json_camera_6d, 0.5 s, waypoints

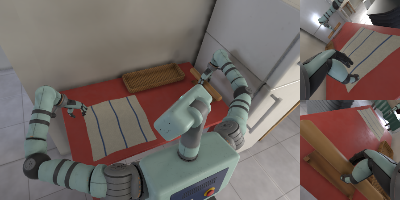R 360 -109 1291, 15 54 83, -87 46 -14, 32, tips 13 16 104, 18 60 105, 3 61 106. L -356 75 982, -8 65 76, -91 26 -32, 31, tips 12 -18 104, 18 -61 105, 4 -62 106. Base. Camera 947, 10 -65 -75
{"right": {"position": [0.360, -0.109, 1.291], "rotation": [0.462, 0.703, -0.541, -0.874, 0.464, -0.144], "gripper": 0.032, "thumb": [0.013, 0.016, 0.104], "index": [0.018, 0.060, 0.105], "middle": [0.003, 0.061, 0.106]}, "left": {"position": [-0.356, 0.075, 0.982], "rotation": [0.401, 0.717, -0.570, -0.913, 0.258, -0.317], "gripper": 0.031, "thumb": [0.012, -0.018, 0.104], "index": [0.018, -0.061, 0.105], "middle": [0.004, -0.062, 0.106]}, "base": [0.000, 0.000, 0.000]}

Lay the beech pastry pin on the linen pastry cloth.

{"right": {"position": [0.253, -0.077, 1.238], "rotation": [0.450, 0.703, -0.550, -0.888, 0.420, -0.189], "gripper": 0.017, "thumb": [0.014, 0.032, 0.101], "index": [0.017, 0.049, 0.102], "middle": [0.004, 0.054, 0.104]}, "left": {"position": [-0.356, 0.076, 0.982], "rotation": [0.401, 0.717, -0.570, -0.913, 0.258, -0.317], "gripper": 0.032, "thumb": [0.012, -0.017, 0.104], "index": [0.018, -0.062, 0.105], "middle": [0.004, -0.062, 0.105]}, "base": [0.000, 0.000, 0.000]}
